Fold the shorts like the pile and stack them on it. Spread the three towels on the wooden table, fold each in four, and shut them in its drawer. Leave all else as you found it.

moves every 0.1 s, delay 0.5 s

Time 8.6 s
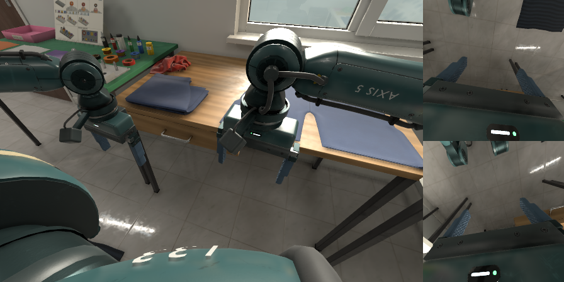C545 R519576307499600500409499542110e589530278 L444590328500600500409500542110e382520288 E525544

hold
E492498
E470494
E439489
E406483
E379478
E361475
E354473
E360474
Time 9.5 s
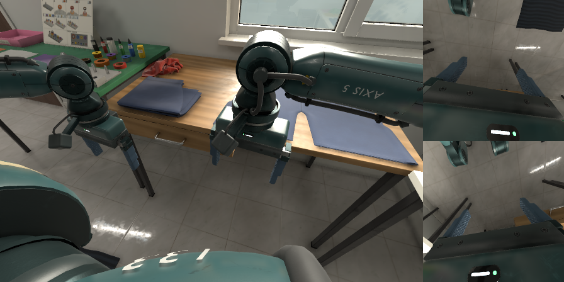C544 R514576308499600500407499536110e585530284 L437590324500600500407500536110e378520280 E521543

E377477
E404482
E439489
hold
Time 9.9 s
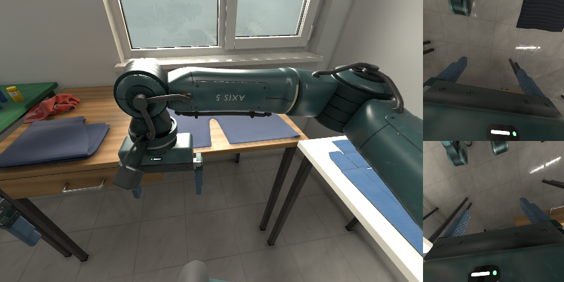C538 R472578303499600500401499484110e546532318 L398593278500600500401500484110e369522210 E491538

hold
hold
hold
hold
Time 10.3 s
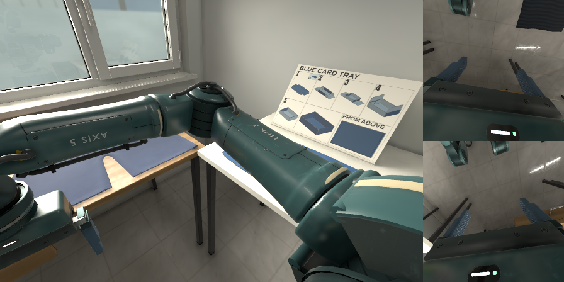C533 R438581278500600499423499437110e495534328 L386595219500600500422500437110e395524146 E461532

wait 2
R500498500 L500498500
R500494500e500494500 L500494500e500494500
R500489500e500489500 L500489500e500488500
R500485500e500484500 L500485500e500484500
R500481500e500481500 L500481500e500482500
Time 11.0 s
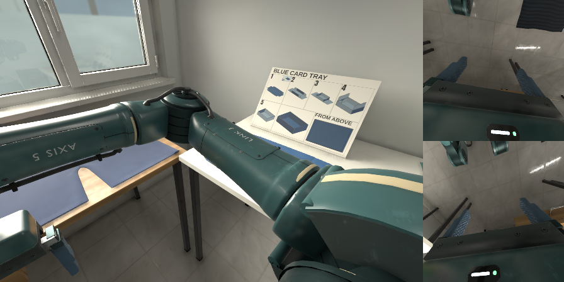C532 R435581274500600499427499432110e488535327 L387595211500600500427500432110e401525139 E457532

R500476500e500478500 L500476500e501479499
R500476500e500478500 L500476500e501479500
R500480500e500481500 L500479500e500481500
R500481500e500481500 L500481500e500481500
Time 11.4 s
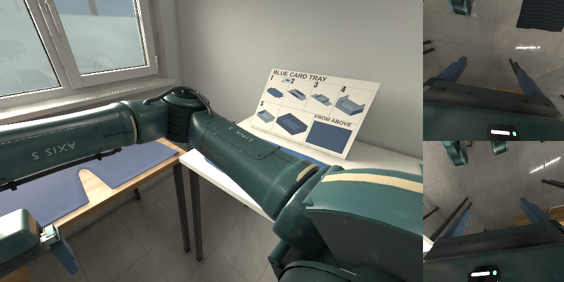C532 R435581274500600499427499432110e488534327 L387595211500600500427500432110e401525139 E457532

R500481500e500481500 L500481500e500481500
R500481500e500481500 L500482500e500481500
R500482500e500482500 L500482500e500482500
R500483500e500482500 L500482500e500482500
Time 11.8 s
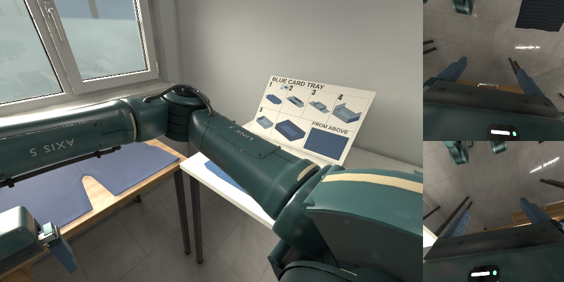C532 R435579274500600499427499432110e488533327 L387593211500600500427500432110e401524139 E457532

R500483500e500482500 L500482500e500482500
R500482500e500482500 L500482500e500482500
R500482500e500482500 L500482500e500482500
R500482500e500482500 L500483500e499482500
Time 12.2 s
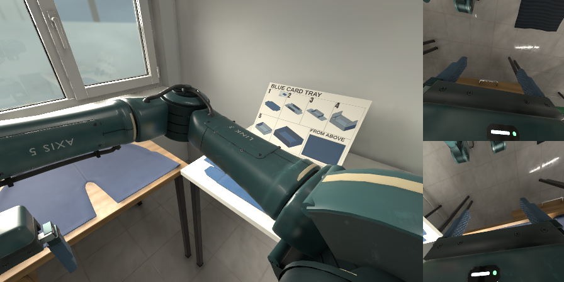C532 R435579274500600499427499432110e488533327 L387593211501600500427500432110e401524139 E457532

R500479500e500480500 L500480500e500480500
R500480500e500480500 L500480500e500480500
R500481500e500480500 L500481500e500480500
R500482500e500481500 L500481500e500480500
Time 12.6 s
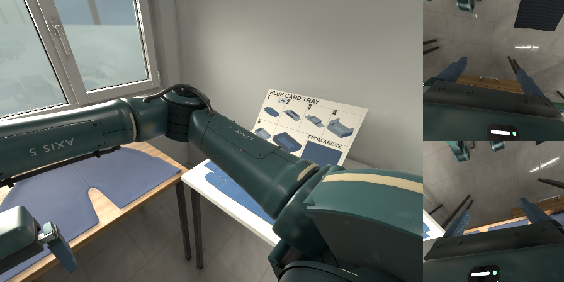C532 R435579274500600499427499432110e488533327 L387593211500600500427500432110e402524139 E457532

R500481500e500481500 L500480500e500480500
R500480500e500480500 L500480500e500480500
R500480500e500480500 L500480500e500481500
R500481500e500481500 L500481500e500481500
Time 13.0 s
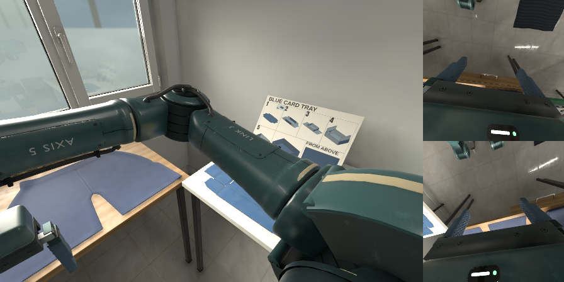C532 R435579274500600499427499432110e488534327 L387593211500600500427500432110e401524139 E457532

R500483500e500482500 L500483500e499482500
R500487500e500484501 L500487500e498482501
R500492500e500489500 L500492500e499488501
R500496500 Le500495500
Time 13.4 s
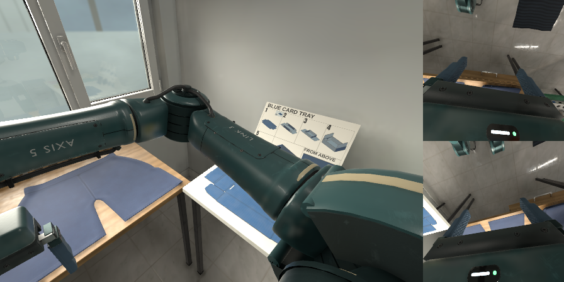C532 R435579274500600499427499432110e488534327 L387593211500600500427500432110e401524139 E457532

hold
hold
hold
R510501506
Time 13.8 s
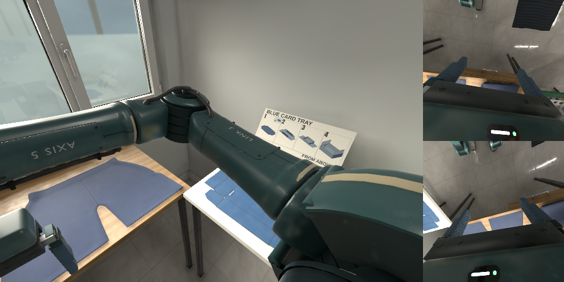C532 R435581274500600499427499432110e488535327 L387595211500600500427500432110e401525139 E457532

R520503513
R529505519
R534505522
R537506523
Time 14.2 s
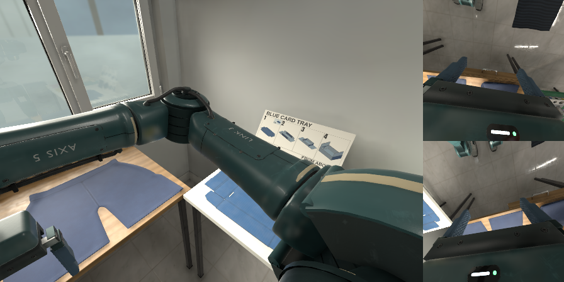C532 R435581274500600499427499432110e488535327 L387595211501600500427500432110e401525139 E457532

R537506523
R537506524
R537506524
R537506523
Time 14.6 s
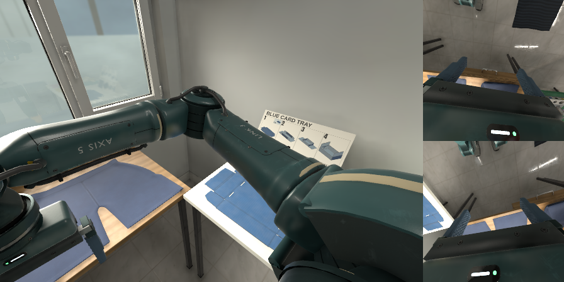C532 R445583280499600499427499432110e495536333 L387595211501600500427500432110e401525139 E457532

R537506523
R537506524
R537506524500500499500
R537506523
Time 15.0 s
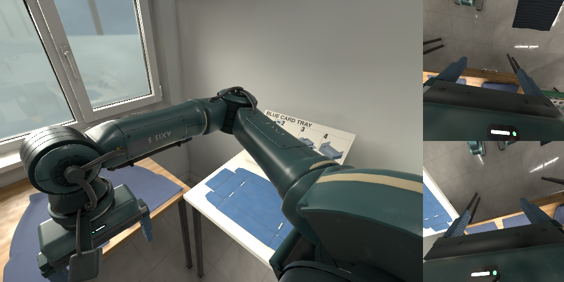C532 R461586291499600499427499432110e513539343 L387595211501600500427500432110e401525139 E457532

R536506523
R536506523
R537506524
R537506524
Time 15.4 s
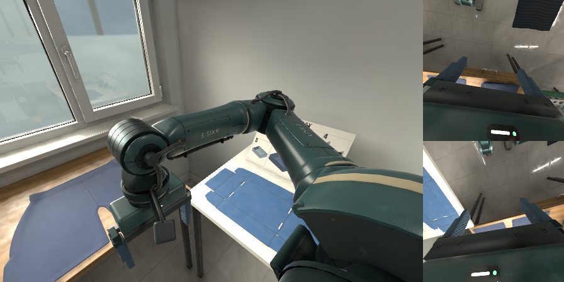C532 R478588301499600499427499432110e534542347 L387595211501600500427500432110e401525139 E457532

R537506523
R536506523
R536506523
R537506524
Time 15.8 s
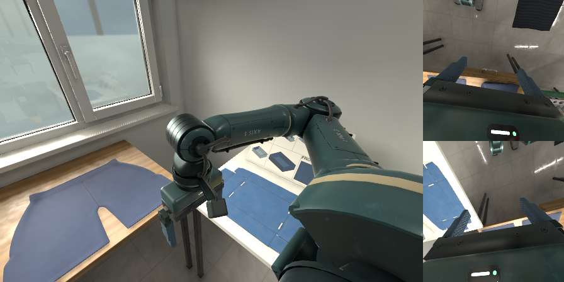C532 R494591312499600500427499432110e559544345 L387595211501600500427500432110e401525139 E457532

R536506523
R528505518
R519503512
R509501506e506502494
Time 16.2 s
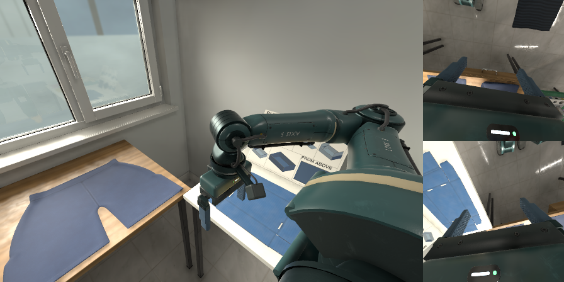C532 R510594322499600500427499432110e582545334 L387595211501600500427500432110e401525139 E457532

hold
hold
hold
E502500
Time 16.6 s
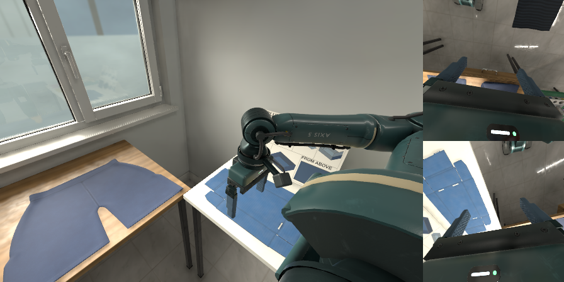C532 R524596331499600500427499432110e597543320 L387595211500600500427500432110e401525139 E457532

E517502
E545507
E579512
E609516
E627518
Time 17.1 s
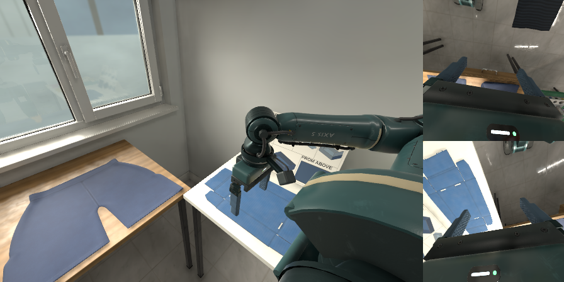C532 R525596332500600500427500432110e599543318 L387595211500600500427500432110e401525139 E457532

E630519
E617517
E590513
E554508
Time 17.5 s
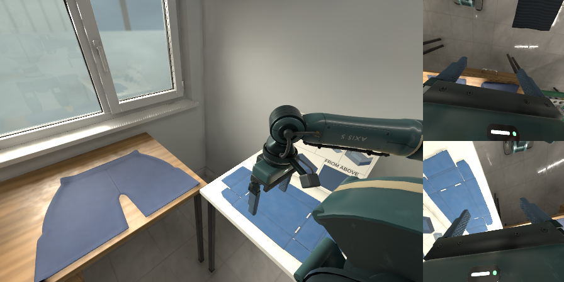C533 R542596327500600500417500444110e613542302 L386594230500600500417500444110e388524156 E466533

hold
hold
hold
hold
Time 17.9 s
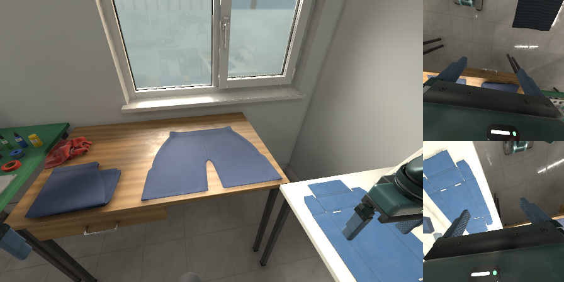C538 R588594291500600500400500496110e635541233 L404593290500600500400500496110e368522226 E498537

hold
hold
E502500
E517498
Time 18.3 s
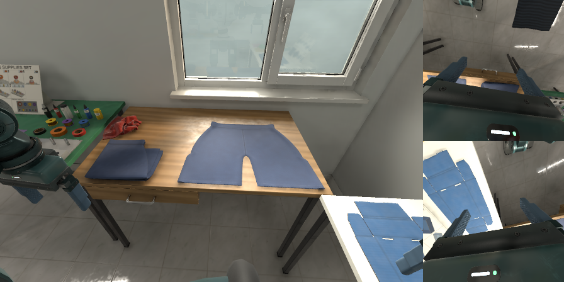C540 R598593274500600500401500515110e634540208 L418592307500600500401500515110e370522251 E508539

E544494
E578489
E608486
E628483
E636482
E629483
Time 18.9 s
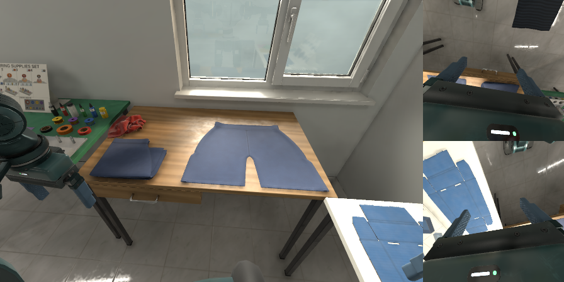C539 R600593270500600500402500518110e633540203 L421592310500600500402500519110e371522256 E511539

E610486
E578490
hold
hold
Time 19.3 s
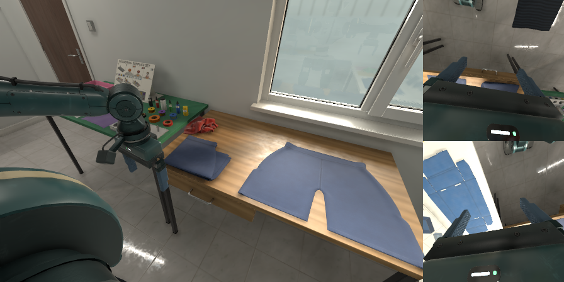C536 R608595220500600500420500561110e607542145 L466593336500600499421500561110e397523311 E537535

hold
hold
hold
hold
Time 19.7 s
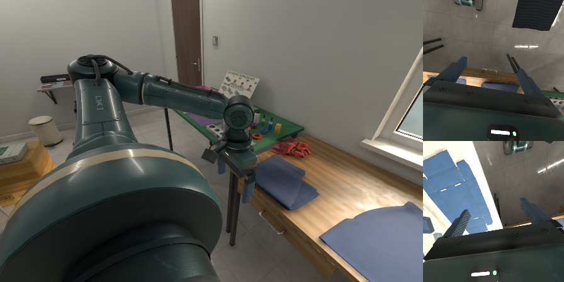C532 R594596173500600500455500589110e560543106 L518595340500600500456500590110e445525347 E564532

hold
E496502
E478513
E449529
E416548
E386564
E366576
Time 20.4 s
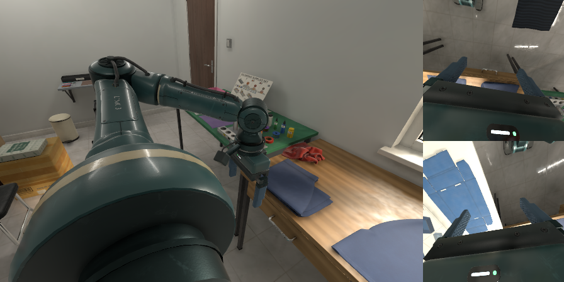C532 R592596170500600500459500591110e555543104 L522595339500600500459500591110e449525349 E566532

E357581
E360579
E375570
E401556
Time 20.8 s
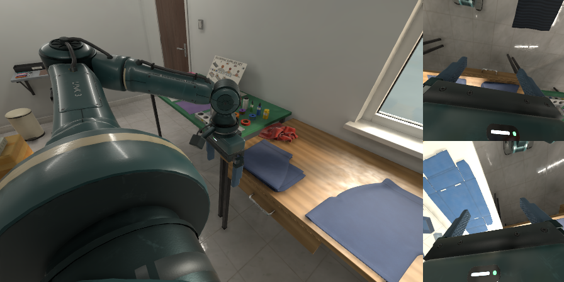C538 R601594188500600500443500582110e577541117 L501593342500600500443500582110e428522339 E555537

E435537
hold
hold
hold
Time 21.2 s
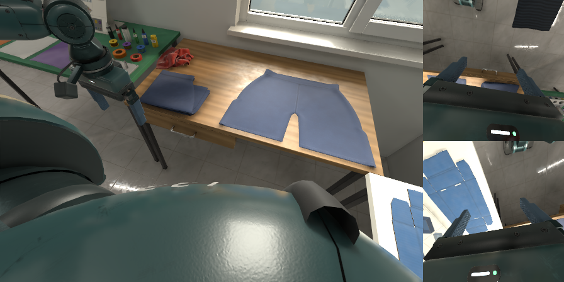C557 R606587256500600500407500536110e626534183 L437586327500600499407500536110e378515283 E521557

hold
hold
hold
hold
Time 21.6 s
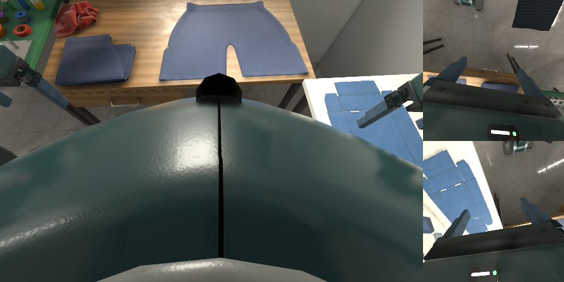C569 R591584294500600500400500502110e635530232 L408582303500600500400500502110e368512241 E501568

E500490
E500467
E500443
E500434
E500446
hold
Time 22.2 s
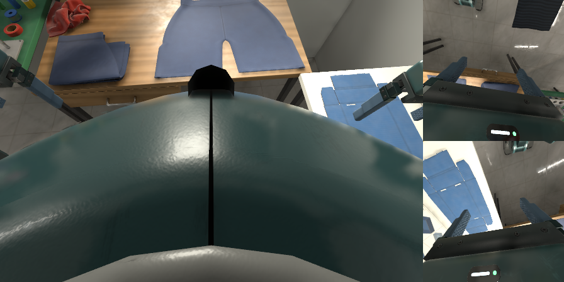C569 R590584295500600500400500500110e635530235 L407582301500600500400500500110e368512239 E500569

hold
hold
hold
hold
